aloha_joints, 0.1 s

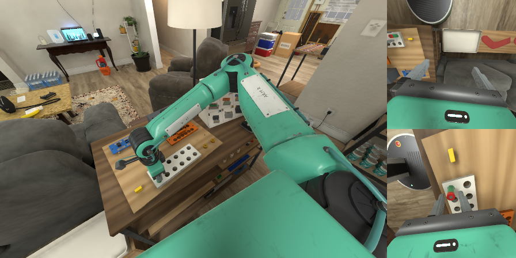R joints 99 20 -112 120 -92 70 0, 420 -22 80, -1 0 -100, 99 15 -1, 36. L joints 151 69 -123 123 120 -100 50, 405 350 366, 0 0 -100, 0 100 0, 110. Torso joints 626. Base. Head -28 45. Camera 127 -36 599, 63 -33 -71, -46 -89 0
[2.634, 1.204, -2.150, 2.144, 2.092, -1.751, 0.881, 1.00, 1.728, 0.349, -1.948, 2.090, -1.598, 1.215, -0.003, 0.32, 0.626, 0.000, 0.000, 0.000, -0.481, 0.785]

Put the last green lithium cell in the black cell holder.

[2.635, 1.205, -2.150, 2.144, 2.092, -1.752, 0.881, 1.00, 1.706, 0.343, -1.964, 2.083, -1.627, 1.204, 0.004, 0.32, 0.626, 0.000, 0.000, 0.000, -0.479, 0.785]
